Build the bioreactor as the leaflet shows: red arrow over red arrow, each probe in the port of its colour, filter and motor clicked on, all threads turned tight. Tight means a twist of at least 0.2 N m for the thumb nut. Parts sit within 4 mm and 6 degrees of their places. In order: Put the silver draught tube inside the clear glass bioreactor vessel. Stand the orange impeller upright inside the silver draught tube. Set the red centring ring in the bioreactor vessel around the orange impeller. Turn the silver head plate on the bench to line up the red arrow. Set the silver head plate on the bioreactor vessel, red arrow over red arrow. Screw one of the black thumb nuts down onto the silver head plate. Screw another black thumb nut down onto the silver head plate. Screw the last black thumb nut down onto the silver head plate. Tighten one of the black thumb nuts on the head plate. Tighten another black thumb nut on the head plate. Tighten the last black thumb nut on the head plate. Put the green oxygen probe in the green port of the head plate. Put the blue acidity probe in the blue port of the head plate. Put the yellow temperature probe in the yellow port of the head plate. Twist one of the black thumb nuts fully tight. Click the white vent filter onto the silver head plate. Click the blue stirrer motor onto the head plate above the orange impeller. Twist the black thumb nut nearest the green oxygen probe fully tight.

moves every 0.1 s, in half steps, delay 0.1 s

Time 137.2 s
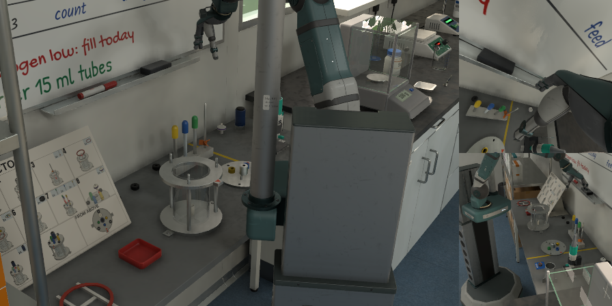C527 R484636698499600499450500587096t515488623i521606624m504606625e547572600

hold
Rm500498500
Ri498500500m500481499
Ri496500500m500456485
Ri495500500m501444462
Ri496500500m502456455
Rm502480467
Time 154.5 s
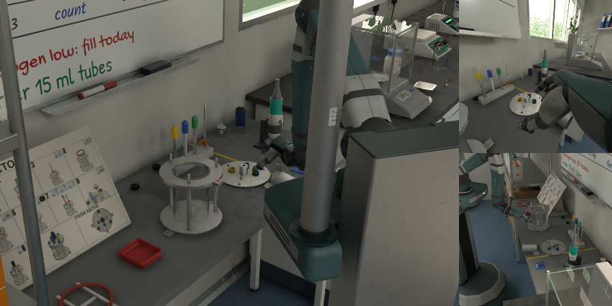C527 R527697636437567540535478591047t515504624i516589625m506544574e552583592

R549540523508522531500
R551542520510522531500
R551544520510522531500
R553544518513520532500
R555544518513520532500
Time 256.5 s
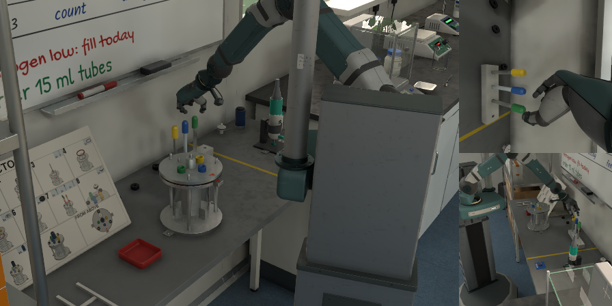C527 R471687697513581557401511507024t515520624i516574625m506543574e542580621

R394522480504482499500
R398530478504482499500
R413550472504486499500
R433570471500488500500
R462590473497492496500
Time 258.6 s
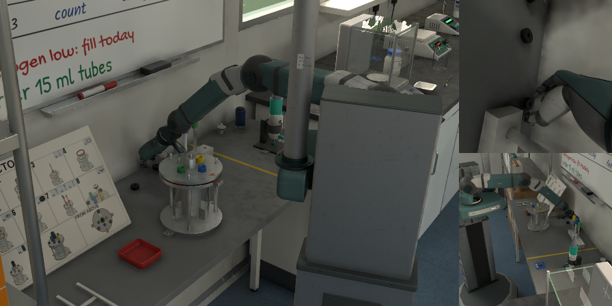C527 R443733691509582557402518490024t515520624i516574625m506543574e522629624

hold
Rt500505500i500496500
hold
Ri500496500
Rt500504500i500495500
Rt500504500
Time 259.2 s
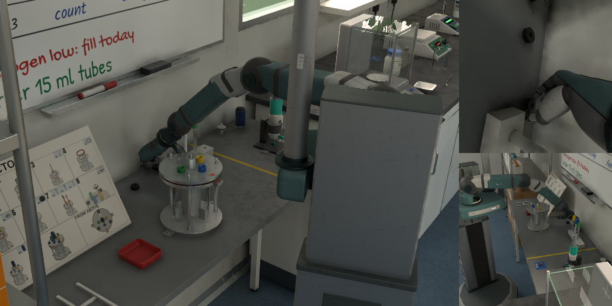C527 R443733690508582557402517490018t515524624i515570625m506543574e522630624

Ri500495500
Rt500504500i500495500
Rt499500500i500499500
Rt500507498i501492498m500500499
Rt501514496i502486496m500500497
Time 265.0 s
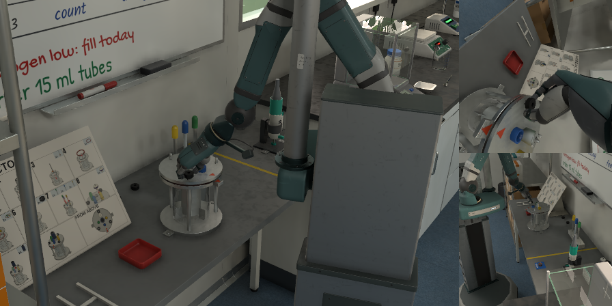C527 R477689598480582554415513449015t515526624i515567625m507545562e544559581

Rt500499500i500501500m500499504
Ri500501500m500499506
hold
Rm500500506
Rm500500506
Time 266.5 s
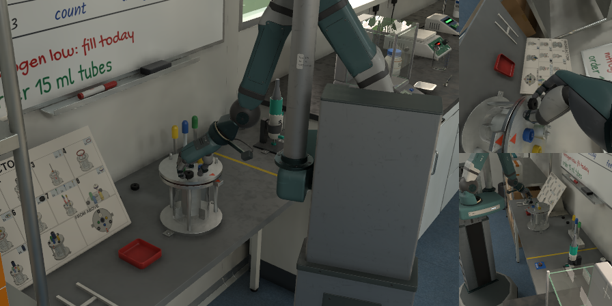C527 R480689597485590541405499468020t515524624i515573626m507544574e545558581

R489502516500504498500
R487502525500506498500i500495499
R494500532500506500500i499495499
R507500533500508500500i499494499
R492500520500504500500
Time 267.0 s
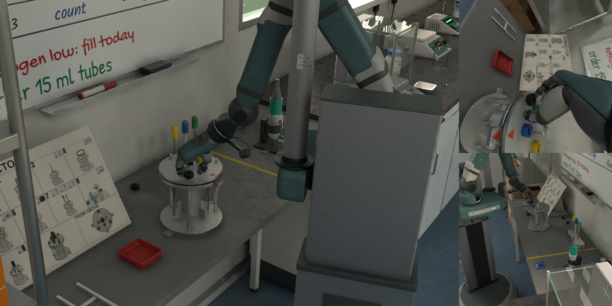C527 R478689601487590542404500471020t515524624i515573626m507544574e545559583

R456500494500496500500i501493499
R447500478502490500500
R477500476i500501500
R508500478500496500500i500503501
R517500474500496502500t503505500
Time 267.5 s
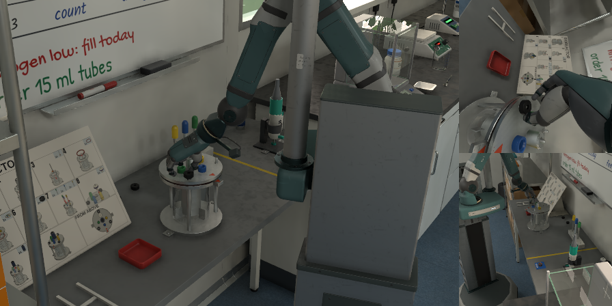C527 R472689599487590542405501468021t511520624i515567625m507544574e542560582

R508500470500494502500t505506500
R496500468500492500500t506509500
R507498482500496500500t508512499
R542498506500504500500t506515498
R549500521500508500500t503513498
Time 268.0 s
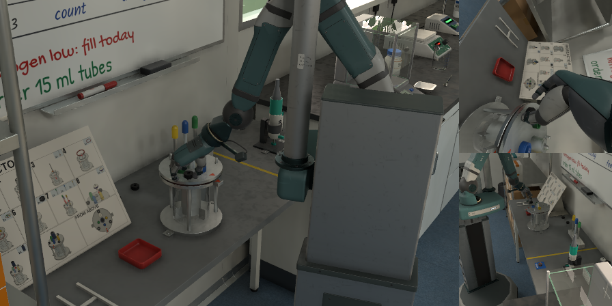C527 R474689594485590541407500464024t516518625i515570626m507544574e543559580

R523500524500506500500t499503500
R492500522500506500500t497497501
R485502527500506500500t497495500
R494502534500508500500t498496500i499497499
R507500533500508500500
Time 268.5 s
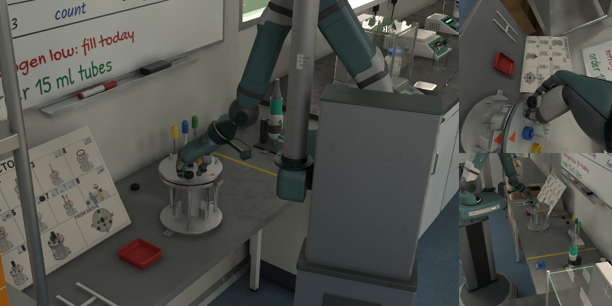C527 R478689599487590542405500470018t516525624i516572626m507544574e545559582

R491500518500504500500i499496499
R454500495500496500500i500495499
R447500480500492500500
R479500478500494500500i501500500
R509498476500494500500
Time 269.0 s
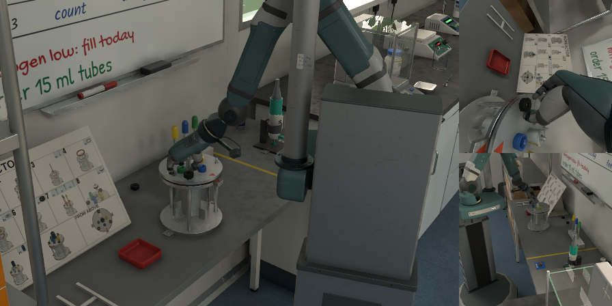C527 R472689600487590541405500469022t513520625i515569625m507544574e542560583

R515498473500494500500
R506498470500494500500t505506500
R494500471500494500500t506510499
R509500482t507513499
R544500506500504502500t505516498
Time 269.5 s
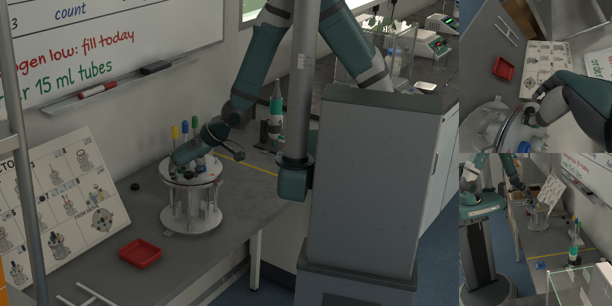C527 R474689594485590541407501464027t515514625i516569625m507544574e543560580

R551500520500508502500t502514498
R523498524500506500500t499503499
R492500522500506498500t498497500
R483502528500506500500t497494501i499498500
R494502534500508500500
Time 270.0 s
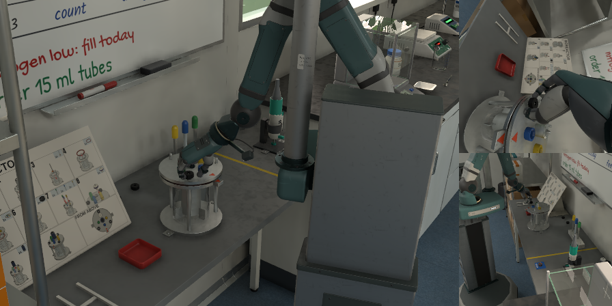C527 R479689598487590541405500469015t517527623i516572625m507544574e545558581

R509500533500508500500i499497500
R511498524500506500500
R507500515i500495499
Ri500494499
hold
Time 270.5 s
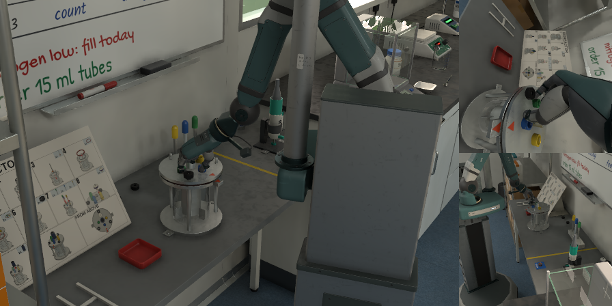C527 R479689603488590542404500473019t515524624i515572625m507544574e545559584

Ri500495500
R484500493500498500500i501495500
R449500482500492500500
R444498472500490500500
R476500474i500502500
R509498476500494500500i500503500
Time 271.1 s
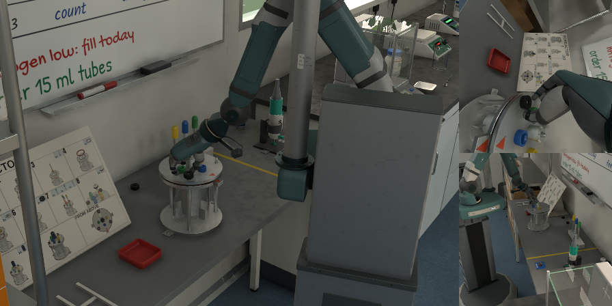C527 R472689601487590542405500470017t515523624i515566625m507544574e542561583

R517498472500494500500
R506498470500494500500t506505500i500502500
R496498468500494500500t507509499
R509498482t507513499
R544500506500504502500t505516498
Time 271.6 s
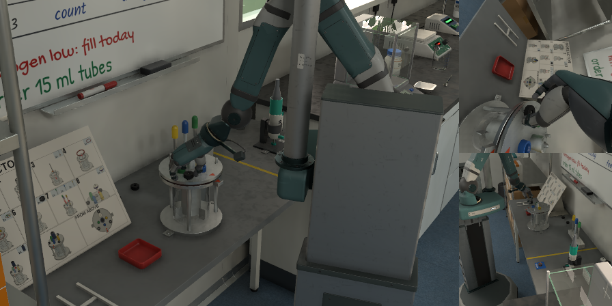C527 R474689594485590541407501465028t513514625i515570625m507544574e543560580

R551500522500508502500t502513498
R523498524500508500500t499503500
R492500522500506500500t498497501
R483502528500506500500t497495501
R493502534500508500500i499497499
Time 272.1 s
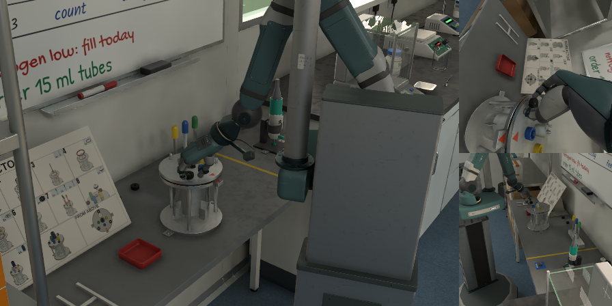C527 R479689597486590542405500468015t517528624i516572626m507544574e545558581

R507500533500508500500
R493500518500504500500i499496499
R454500495500496500500t500499500i500495500
R447500480500492500500
R479500478500494500500i501500500
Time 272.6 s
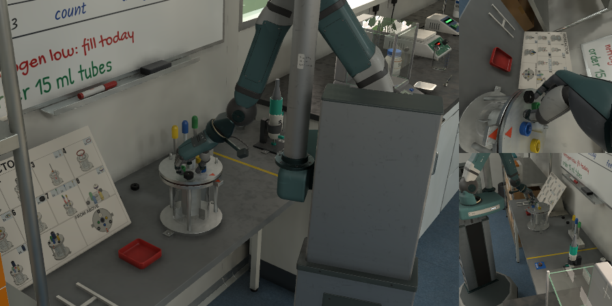C527 R475689602487590542404500471017t515524624i515569625m507544574e543560583

R509498476500494500500
R515498473500494500500t503505500i500501500
R506498470500494500500t505506499
R494498469500494500500t506509499
R509498482t506513498
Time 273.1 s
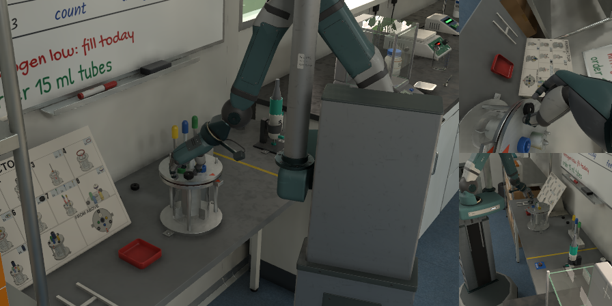C527 R474690596485590541406500466026t511515625i515570625m507544574e543560581

R542500506500504500500t504516498
R551500520500508500500t502514498
R523500524t499503500
R493500524500506500500t498497501
R485502527500506500500t498494501
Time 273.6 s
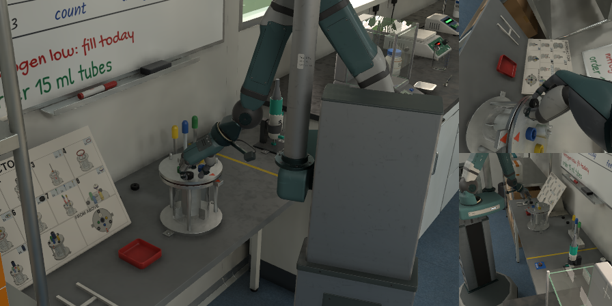C527 R480689596486590541406500467013t518530623i515572626m507544574e545558581

R494500534500508500500t498495501
R507500533500508500500i500497499
R491500518500504500500t499499500i500496499
R456502494500496500500i500495499
R447500480500492500500
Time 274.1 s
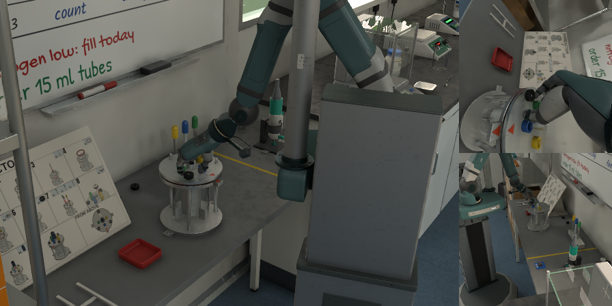C527 R478690602488590542404500472019t515524625i515571625m507544574e544559584

R479500478500494500500i500500501
R507498476500494500500
R515498473500494502500
R506498470500494502500t505506500
R496498468500494500500t506510499
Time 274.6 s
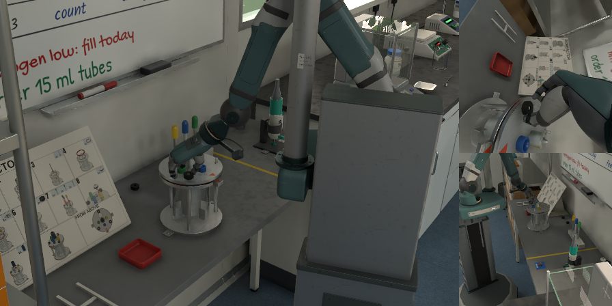C527 R473690598486590541406500467025t511517625i515570626m507544574e542560582

R509498482t507513499
R542500506500504500500t506516498
R549500523500508500500t503514498
R523500524500508500500t499503499
R494500522500506500500t497497501
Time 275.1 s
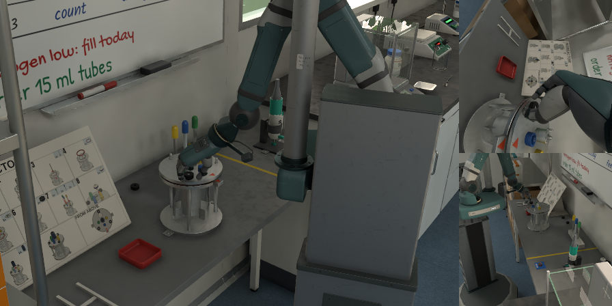C527 R480690596486590541406500467014t518528624i515570626m507544574e545558581

R485502527500506500500t497494501i500497499
R494500534500508500500
R507500533500508500500
R511500524500506500500i499496499
R509500515i500495499
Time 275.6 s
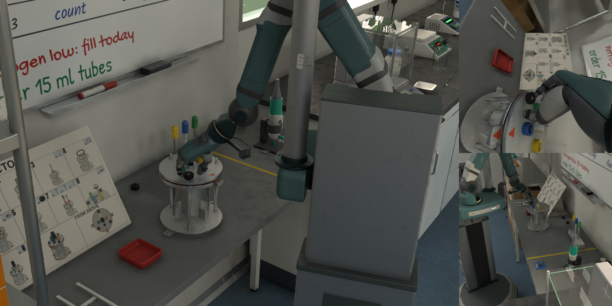C527 R479690602488590542404500472019t516524624i515573626m507544574e544559583

Ri500494499
hold
Ri500494499
R482500493500498500500
R449500480500492500500
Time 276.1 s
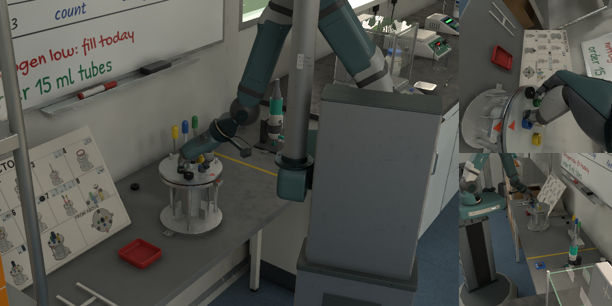C527 R480690604488590542404500473018t515524624i514571625m507544574e545559584

R444500472500490500500
R476500474500492500500i500502501
R507500476i500503501
R517498472500494502500t503504500
R508498470500494500500t505505500
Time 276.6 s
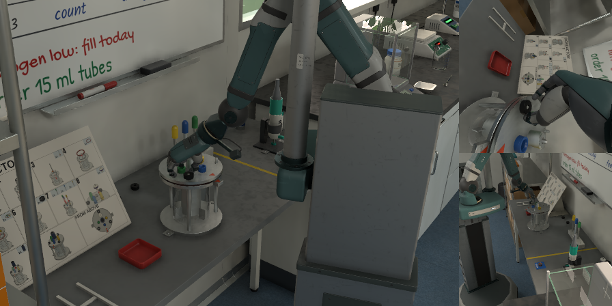C527 R472690599487590542405500468021t512520625i515567625m507544574e542561582

R496498468500494500500t506509499i500501500
R507498482t507512499
R542500506500504500500t505515498
R551500520500508500500t502514498
R523500524t499503499
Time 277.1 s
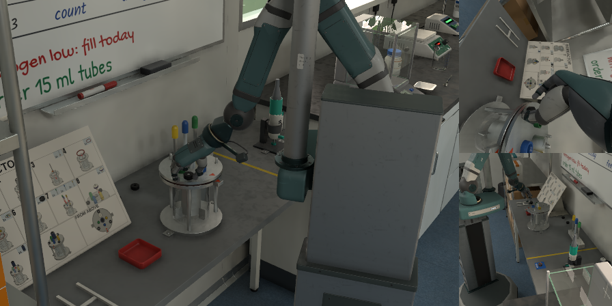C527 R475690594485590541407500464021t517521625i515570625m507544574e544559580

R493500524500506500500t498497501
R485502527500506500500
R494500534500508500500t498496501i499497500
R507500533500508500500i500496499
R491500518500504500500
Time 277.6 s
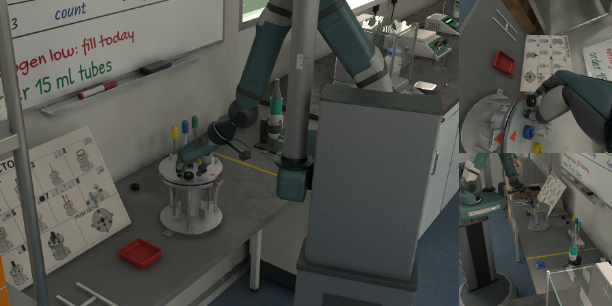C527 R478690599487590542405500470018t516525625i515572626m507544574e544559583

R454500495500496500500i501494499
R447500480500492500500
R479500478500494500500i500500501
R509498476500494500500i500502500
R515498473500494502500t504505499
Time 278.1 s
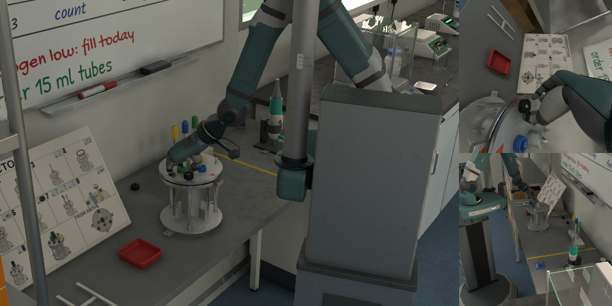C527 R472690600487590541405500469021t512520625i516568625m507544574e542561583

R506498470500494502500t505506499
R496498468500494500500t507509499
R509498482t507513498
R542500506500504500500t505516498
R551500522500508500500t502513498
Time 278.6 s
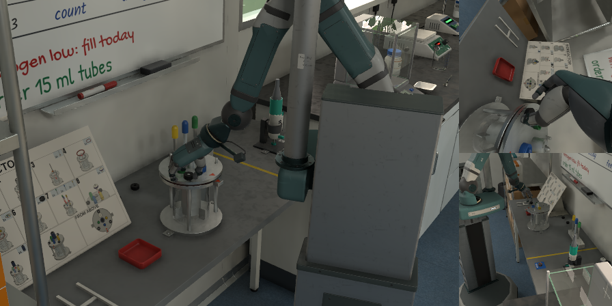C527 R474690594485590541407500464024t516518625i516570625m507544574e542560580

R523500524500508500500t499503500
R492500522t497497501
R485502527500506500500t497495501
R494500534500508500500i499497500
R507500533500508500500t499497500
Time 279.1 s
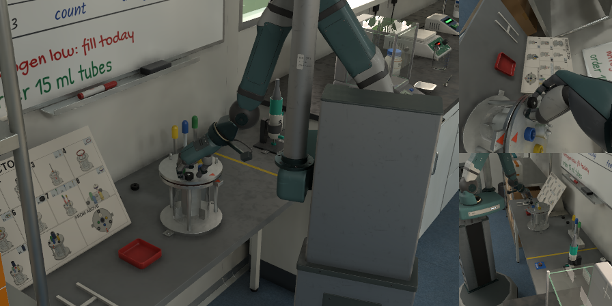C527 R478690598487590542405500469016t516526624i516572625m507544574e544559582

R491500518500504500500i499495500
R454500495500496500500
R447500480500492500500
R479500478500494500500i501500500
R509498476500494500500
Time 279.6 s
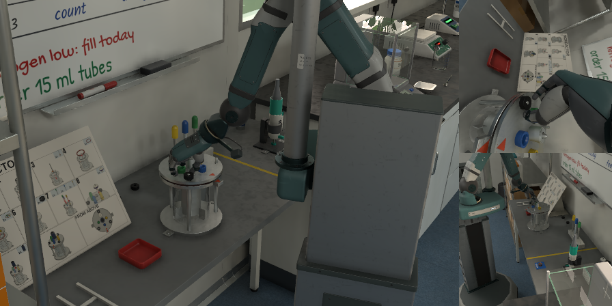C527 R473690601487590542405500470018t515524624i515569626m507544574e541561583

R515498473500494502500t503505500i500501500
R506498470500494500500t505506500
R494498469500494500500t506509500
R492498471500494500500t507513499i500501500
R497500476500494502500t506517498
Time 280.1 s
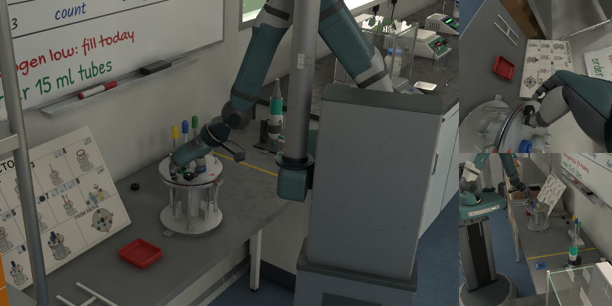C527 R474690595485590541406501465027t512514625i515569625m507544574e542560580

R503500483t502517498
Rt500512498
R504500497t498502500
Rt497495501
Rt497493501
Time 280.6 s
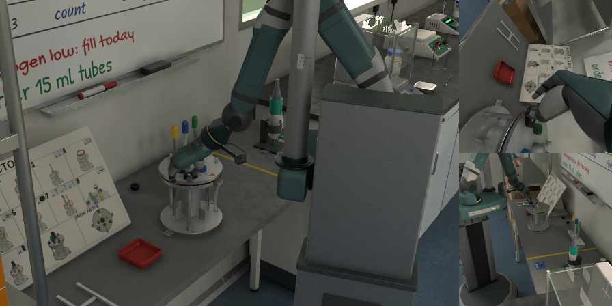C527 R474690591483590541407500462011t518531623i515570626m507544574e542560579

R500488500
R502466500t499497500
R499450516496508499500t499498500
R492448542490520500500t499498500
R483456567486532501500t500499500
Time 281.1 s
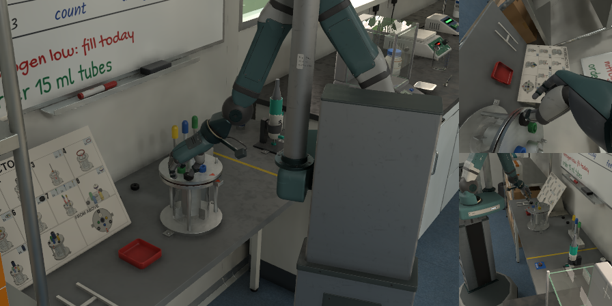C527 R474686591483590540407500462017t515525624i515570626m507544574e547557579

R479466578484536501500
R481474581484536501500
R483480581484536501500
R484484583484536501500
R482486585484536503500
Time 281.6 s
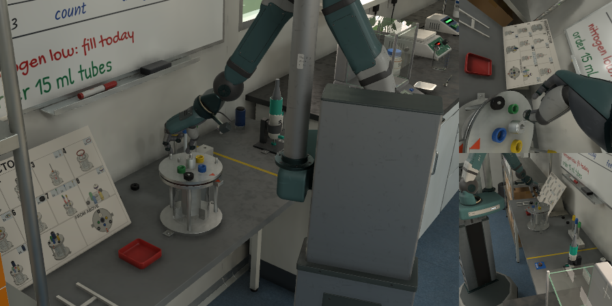C527 R469676610494595530400496493018t515524624i515570626m507544574e551555584

R482490585484536503500
R484496585485536505500
R486506574487530505500
R489516559491522504500
R493518538494514501500
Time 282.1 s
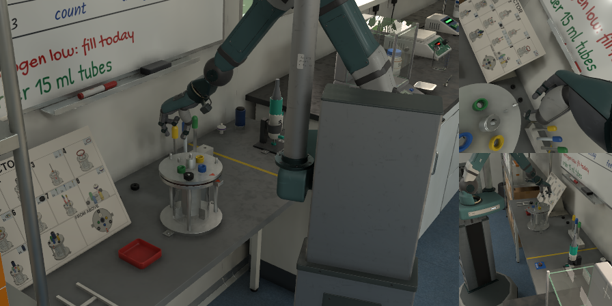C527 R465675629498599517403494524018t515524624i515570626m507544574e548559592

hold
R501502506
hold
hold
B503500499
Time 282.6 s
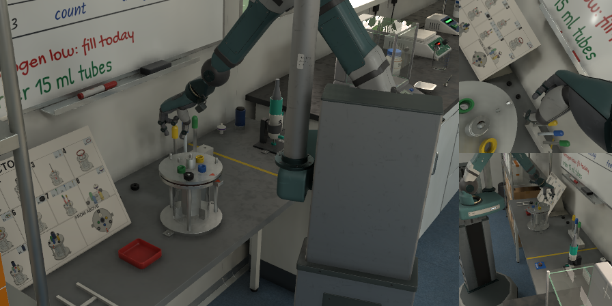C527 R464677634499599514405494531018t515524624i515570626m507544574e546561595

B511500496
B522500492
B535500486
B546499481
B555499477
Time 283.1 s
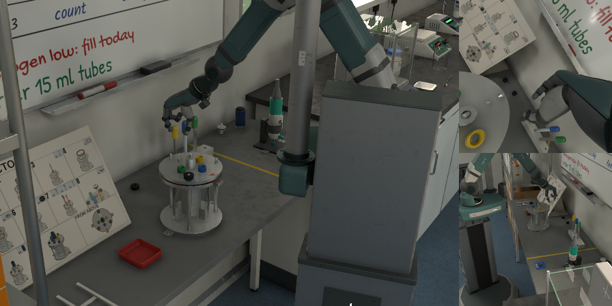C527 R467677643499599515405494532018t515524624i515570626m507544574e549561603

R502500502 B562498476
B567498476
B569498476
B570498477
B567498477
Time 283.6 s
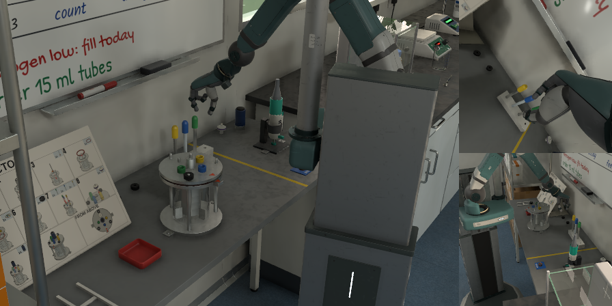C527 R485677683500599514408494540018t515524624i515570626m507544574e562561636

B563498479
B555499482
R499498496 B546499485
B535499488
B524499491
